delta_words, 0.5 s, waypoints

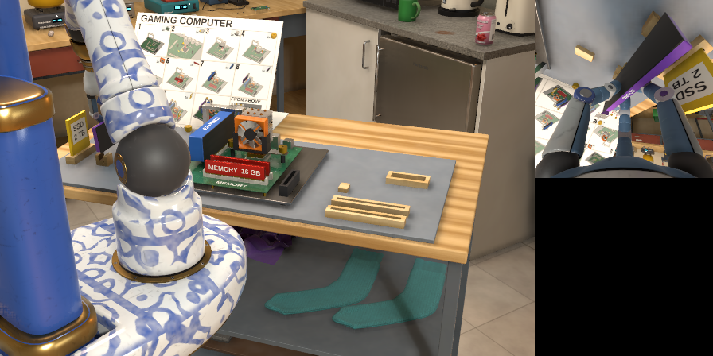R -361 540 1489, 11 94 31, -94 0 34, 17, tips 0 -13 148, 15 11 149, -15 11 149. Base. Camera 638, -1 43 90, 100 2 0

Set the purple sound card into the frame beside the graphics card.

R right 92 up 42 near 9 tipaway 0 close 15t500508496i497494498m503494498
